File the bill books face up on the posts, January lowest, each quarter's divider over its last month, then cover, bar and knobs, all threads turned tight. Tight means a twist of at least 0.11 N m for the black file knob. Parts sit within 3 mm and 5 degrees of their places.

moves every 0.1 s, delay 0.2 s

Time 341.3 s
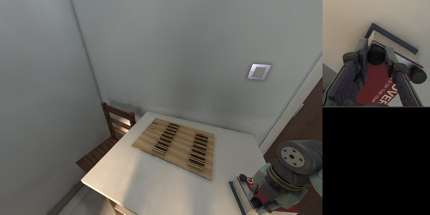C530 R581614289500600500485500599023e577559199

R500503499500558500500e495488500
R500503499500559501500e497494499
R500503500500558501500e501502500
R500503500500558501500e501502500
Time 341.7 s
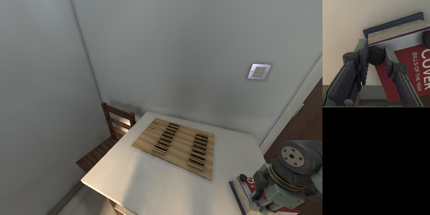C530 R582614289500600501555499584023e575553198

R499503500500558500500
R499503500500558500500e500500500
R499503500500558501500
R499503500500559501500e502505499
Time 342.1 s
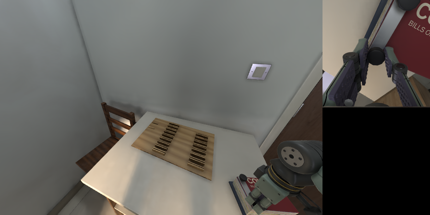C530 R581614289501600500600499507023e575553198

R499503500500558501500e501503500
R500502500500558501500e503507500
R500502500500558501500
R500502500501557501500e500502499
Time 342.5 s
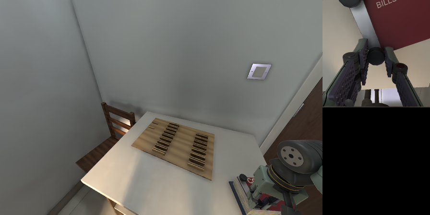C530 R581614289501600500580499439023e575553199

R500502500501558500500
R500502501500557500500e502504500
R500502501500557501500
R500502501501559501500e501503499
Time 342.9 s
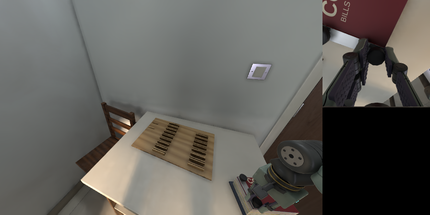C530 R581614289501600500511500401023e575553199

R500502500501559500500e499500499
R500502500500559500500e499498500
R500502500500557500500e500501500
R500502500500554500500
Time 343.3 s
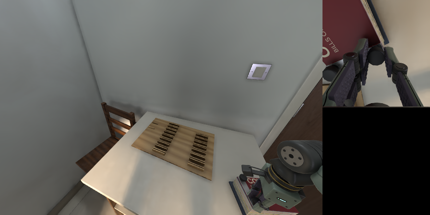C530 R581614289500600500427500432023e574552199

R500502500500535500500
hold
hold
hold
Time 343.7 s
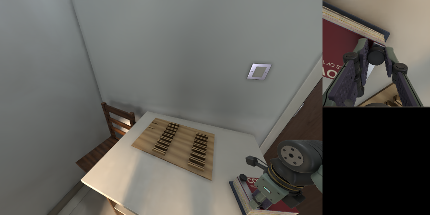C530 R581614289500600500406500467023e574551199

R500502500500477500510
R500502500500454500508e508520499
R500502500500443500500
R500500500500442500500e508522501
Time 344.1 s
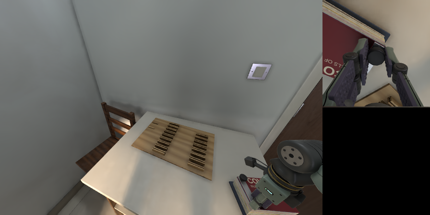C530 R581614289500600500420500440028e575555199

R500499500500441500500
R501499500500441499500e507521503
R500500500500441499500
R499500500500442500500e505516503
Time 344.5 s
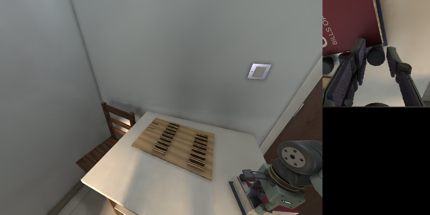C530 R581614289500600500492500400031e579564199

R500500500499442500500e501501501
R501500500499442500500e500497500
R500500500500441500500e501502501
R500500501500441500500e500498500
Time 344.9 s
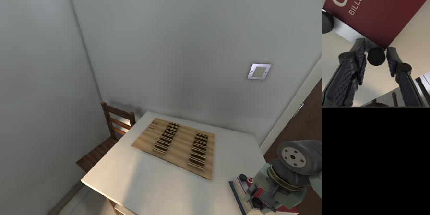C530 R581614289500600500576500435031e580567200

R500499500500442499500e500500500
R500499500500441499500e499497499
R500500500500443500500e500500500
R500500500500442500500e501503501
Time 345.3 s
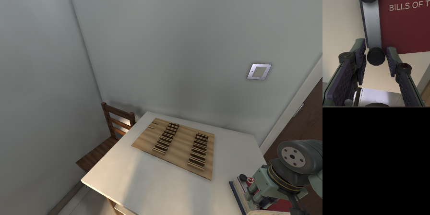C530 R581614289500600500600500503031e580568200

R500500500500442500500e499498499
R500499500500441500500e500500500
R500500500500442499500e500500500
R500500500500441499500e500500500
